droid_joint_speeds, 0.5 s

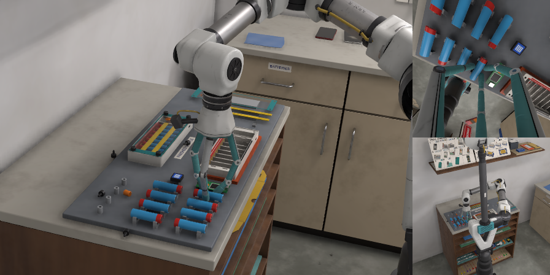R joints 117 27 -115 105 -76 71 -21, 465 -21 34, 0 0 -100, 4 -100 0, 20, tips 0 -24 200, 11 6 199, -11 6 199. Torso joints 272. Base. Camera 109 1169 757, 27 -86 -43, -94 -33 7

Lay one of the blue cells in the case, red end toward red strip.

[0.00, 0.00, 0.00, 0.00, 0.00, 0.00, 0.00, 0.94, 0.000, 0.000, 0.000, -0.003, -0.002, -0.001, 0.013, -0.008, 0.001, 0.000, 0.000, 0.000, 0.000]
